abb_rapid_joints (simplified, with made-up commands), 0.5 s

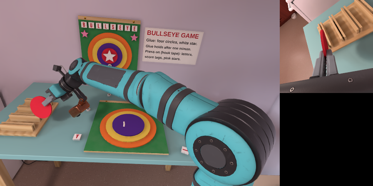R joints -58 4 99 45 54 131, 339 691 161, -25 69 -68, 96 7 -28, 4. Camera -145 188 600, 84 18 -52, 25 -96 8
MoveAbsJ [-58.2,3.8,98.7,45.5,53.6,130.7], v10, fine, tool0;
g_MoveTo 3.9;

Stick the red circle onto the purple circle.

MoveAbsJ [-42.5,-2.3,106.5,49.2,68.3,146.0], v400, fine, tool0;
g_MoveTo 0.3;
